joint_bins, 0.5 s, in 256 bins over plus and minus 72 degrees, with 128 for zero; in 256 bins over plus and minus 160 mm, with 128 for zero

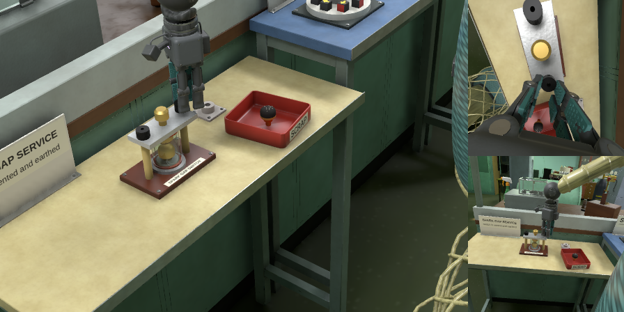R joints 118 16 52 103 113 57 24, 696 43 137, 1 1 -100, 74 -68 0, 24. Torso joints 678. Base. Camera 11 1174 918, 38 -72 -58, -90 -43 -6

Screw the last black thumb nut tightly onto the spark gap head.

138 117 115 127 145 115 224 0 127 128 128 128
